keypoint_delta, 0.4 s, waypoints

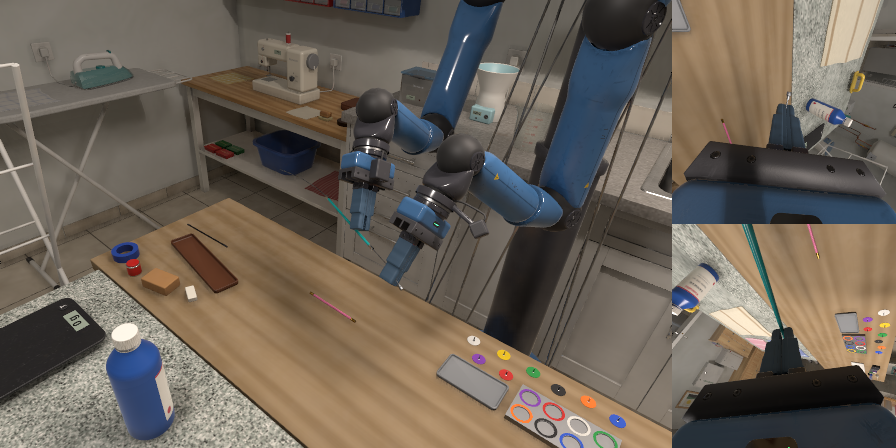R 60 440 691, -12 76 -64, 81 45 38, 4. L 107 462 571, -47 76 -45, -62 -65 -44, 0. Camera 1517, 2 54 84, 100 -4 0

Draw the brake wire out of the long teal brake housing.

R479485516504500501496496497 L498483478495496499501502503
